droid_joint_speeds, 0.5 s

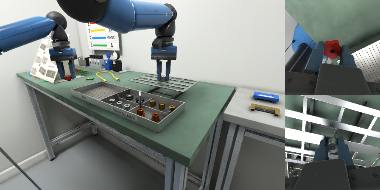R joints -2 33 63 0 -96 -23, 628 -196 78, 0 0 -100, 43 -90 0, 23. L joints -7 -3 113 0 -109 52, 409 178 76, 0 0 -100, 72 -70 0, 36. Torso joints 808. Base. Camera 131 -497 224, 72 60 -36, 64 -77 -2

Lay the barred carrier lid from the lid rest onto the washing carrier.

[0.01, -0.52, 0.95, 0.00, -0.43, -0.01, 1.00, -0.15, 0.05, 0.00, 0.01, -0.05, 1.28, 0.73, 0.000, 0.000, 0.000, 0.000]
